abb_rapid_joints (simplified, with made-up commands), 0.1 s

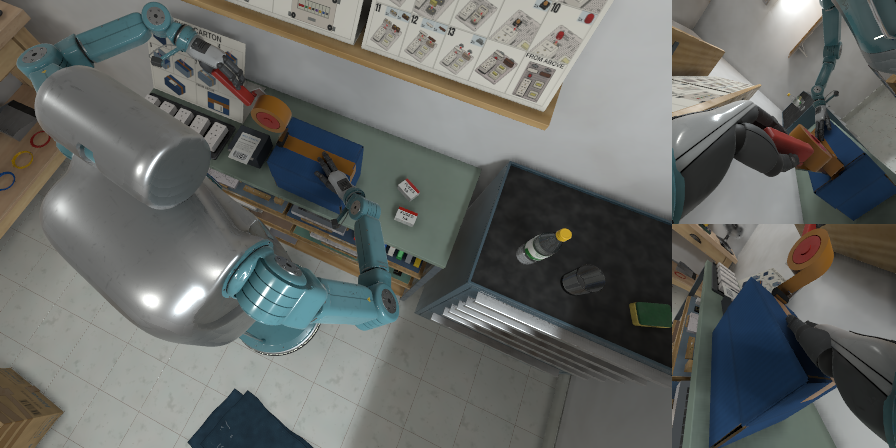R joints 24 34 -56 90 79 -27 -48, 407 -60 993, 16 33 -93, 40 84 36, 29, tips 56 104 74, 26 143 97, 4 153 102. L joints 27 77 -29 108 133 -57 -70, 380 267 1260, 14 -41 -90, -20 88 -43, 17, tips 15 -31 124, 20 -63 126, 4 -62 126. Torso joints 550. Base. Camera 10 -396 2072, 26 22 -94, 62 -78 -1
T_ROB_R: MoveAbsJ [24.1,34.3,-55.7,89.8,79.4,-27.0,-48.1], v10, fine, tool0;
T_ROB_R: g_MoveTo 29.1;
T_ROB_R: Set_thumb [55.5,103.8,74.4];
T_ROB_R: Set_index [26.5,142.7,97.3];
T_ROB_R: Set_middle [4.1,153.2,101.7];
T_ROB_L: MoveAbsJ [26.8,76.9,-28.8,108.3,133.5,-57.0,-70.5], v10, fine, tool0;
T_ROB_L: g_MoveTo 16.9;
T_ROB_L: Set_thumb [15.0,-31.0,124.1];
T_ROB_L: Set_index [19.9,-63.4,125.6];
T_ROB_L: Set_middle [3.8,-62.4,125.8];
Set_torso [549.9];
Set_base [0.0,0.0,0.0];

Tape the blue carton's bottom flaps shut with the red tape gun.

T_ROB_R: MoveAbsJ [22.8,37.0,-55.3,90.8,77.6,-26.7,-45.3], v150, fine, tool0;
T_ROB_R: g_MoveTo 14.3;
T_ROB_R: Set_thumb [55.8,104.3,74.7];
T_ROB_R: Set_index [26.7,138.2,102.1];
T_ROB_R: Set_middle [5.2,144.4,111.4];
T_ROB_L: MoveAbsJ [34.0,69.9,-32.1,106.8,124.7,-61.4,-64.0], v300, fine, tool0;
T_ROB_L: g_MoveTo 1.4;
T_ROB_L: Set_thumb [12.3,-54.2,116.0];
T_ROB_L: Set_index [19.7,-39.4,115.5];
T_ROB_L: Set_middle [4.3,-48.5,119.6];
Set_base [-0.9,5.0,2.0];
